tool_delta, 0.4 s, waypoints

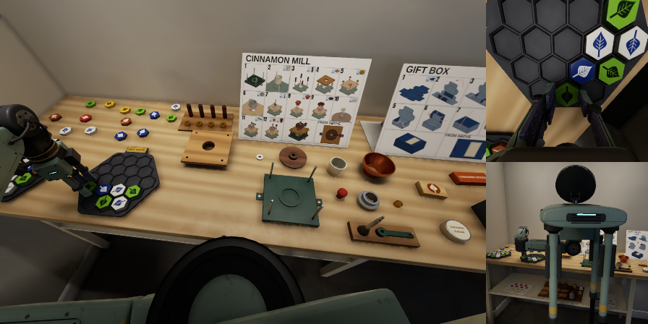R -483 502 303, 0 100 0, 43 0 -90, 39. Base. Head -10 52. Camera 540, 0 79 62, 100 0 0

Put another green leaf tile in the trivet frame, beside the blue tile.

R500500503500500499511 B500500500 E500499
